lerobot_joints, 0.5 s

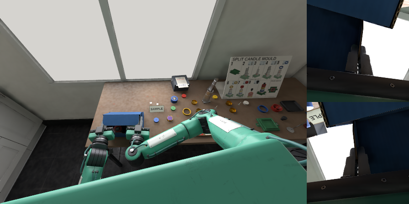R joints 45 14 -103 110 -35 -115 104, 470 -14 120, 95 -23 -20, 24 97 7, 3. L joints -20 9 -16 123 -28 -24 34, 503 172 123, 98 -11 -17, 10 99 -6, 3. Torso joints 724. Base. Head -12 52. Camera 126 -15 708, 60 -13 -79, -21 -98 0
{"right_j1.pos": 44.6, "right_j2.pos": 14.1, "right_j3.pos": -102.8, "right_j4.pos": 110.4, "right_j5.pos": -35.3, "right_j6.pos": -115.3, "right_j7.pos": 103.6, "right_grip.pos": 2, "left_j1.pos": -20.4, "left_j2.pos": 9.3, "left_j3.pos": -15.7, "left_j4.pos": 123.5, "left_j5.pos": -27.7, "left_j6.pos": -24.2, "left_j7.pos": 34.2, "left_grip.pos": 2, "t1.pos": 723.7, "forward.pos": 0.0, "left.pos": 0.0, "turn_left.pos": 0.0, "pan.pos": -12.1, "tilt.pos": 52.0}

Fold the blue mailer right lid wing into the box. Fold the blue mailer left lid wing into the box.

{"right_j1.pos": 41.6, "right_j2.pos": 13.8, "right_j3.pos": -103.8, "right_j4.pos": 106.7, "right_j5.pos": -43.5, "right_j6.pos": -114.6, "right_j7.pos": 103.9, "right_grip.pos": 3, "left_j1.pos": -23.2, "left_j2.pos": 4.2, "left_j3.pos": -12.1, "left_j4.pos": 120.1, "left_j5.pos": -32.4, "left_j6.pos": -12.6, "left_j7.pos": 35.9, "left_grip.pos": 3, "t1.pos": 724.1, "forward.pos": 0.0, "left.pos": 0.0, "turn_left.pos": 0.0, "pan.pos": -12.0, "tilt.pos": 52.0}
